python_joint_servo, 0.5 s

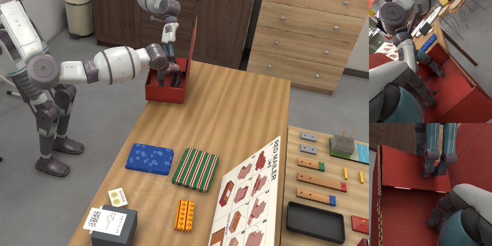R joints 58 30 -54 85 65 -58 -26, 722 -40 23, 0 0 -100, 46 89 0, 56, tips 21 20 153, 30 96 155, 6 97 155. L joints 52 42 -48 98 77 -50 -53, 695 109 84, 29 -12 -95, -17 97 -18, 44, tips 21 -27 153, 30 -91 155, 6 -91 155. Torso joints 524. Base. Camera 1076 -1407 1050, -14 73 -66, 97 25 8
right.servo_j([1.017, 0.518, -0.946, 1.482, 1.131, -1.012, -0.448])
right.gripper.move(0.056)
right.move_thumb(0.021, 0.020, 0.153)
right.move_index(0.030, 0.096, 0.155)
right.move_middle(0.006, 0.097, 0.155)
left.servo_j([0.911, 0.736, -0.839, 1.707, 1.350, -0.872, -0.920])
left.gripper.move(0.044)
left.move_thumb(0.021, -0.027, 0.153)
left.move_index(0.030, -0.091, 0.155)
left.move_middle(0.006, -0.091, 0.155)
torso.move(0.524)
base.move(0.000, 0.000, 0.000)

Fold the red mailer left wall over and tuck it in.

right.servo_j([1.009, 0.508, -0.955, 1.453, 1.120, -0.995, -0.463])
right.gripper.move(0.057)
right.move_thumb(0.022, 0.023, 0.153)
right.move_index(0.030, 0.102, 0.156)
right.move_middle(0.005, 0.099, 0.155)
left.servo_j([0.984, 0.667, -0.918, 1.580, 1.269, -1.006, -0.864])
left.move_index(0.030, -0.092, 0.155)
left.move_middle(0.006, -0.091, 0.154)
torso.move(0.523)
